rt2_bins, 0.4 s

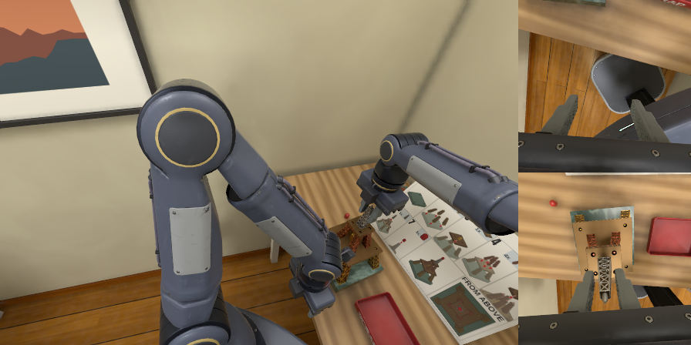R 512 20 272, 0 0 -100, -55 -84 0, 26. L 258 66 181, 0 -1 -100, -55 -84 0, 68. Base. Camera 39 47 801, 58 41 -71, 58 -82 0

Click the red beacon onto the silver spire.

0 127 126 155 128 128 128 194 157 137 127 122 123 123 172 128 128 128
